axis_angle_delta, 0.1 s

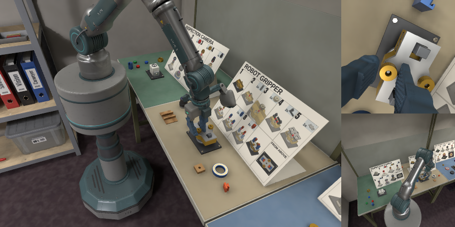R 341 -499 74, 13 1 -99, 99 9 13, 27. Base. Camera -60 -1056 706, 33 70 -63, 91 -42 0

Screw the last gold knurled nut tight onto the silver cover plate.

position: -0.3 0.7 -0.1; rotation: 0.00 0.00 1.00 29.0
base: 0.0 0.0 0.0
